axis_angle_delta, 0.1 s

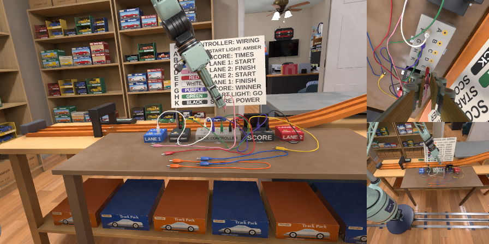R 705 583 152, 45 8 -89, -23 97 -3, 11. Base. Camera 708 -307 303, -17 95 -25, 99 16 -7

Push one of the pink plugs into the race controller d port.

position: 0.4 0.3 -1.8; rotation: 0.66 -0.18 0.73 2.1; gripper: 0.0
base: 0.0 0.0 0.0
